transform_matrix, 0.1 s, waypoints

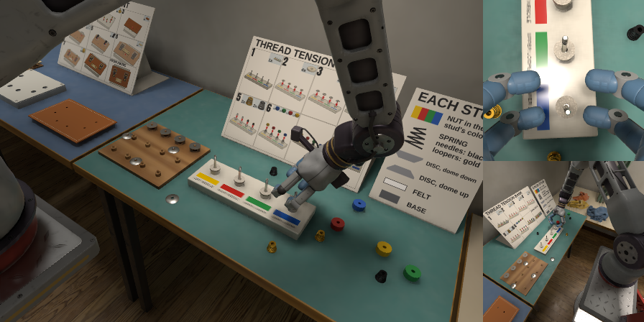R 640 -247 81, 3 51 -86, 100 0 4, 36, tips 18 -26 131, 18 26 131, -18 25 130, -18 -26 131. Base. Camera 120 -429 575, 68 40 -62, 55 -84 6
matrix: -0.018 0.999 0.033 0.640 0.859 -0.001 0.513 -0.247 0.512 0.038 -0.858 0.081; gripper: 0.036; thumb: 0.018 -0.026 0.131; index: 0.018 0.026 0.131; middle: -0.018 0.025 0.130; ring: -0.018 -0.026 0.131
base: 0.000 0.000 0.000

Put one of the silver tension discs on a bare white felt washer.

matrix: -0.016 0.999 0.028 0.631 0.858 0.000 0.514 -0.234 0.514 0.032 -0.857 0.094; gripper: 0.039; thumb: 0.018 -0.028 0.131; index: 0.018 0.028 0.131; middle: -0.018 0.027 0.130; ring: -0.018 -0.027 0.131
base: 0.000 -0.001 0.000
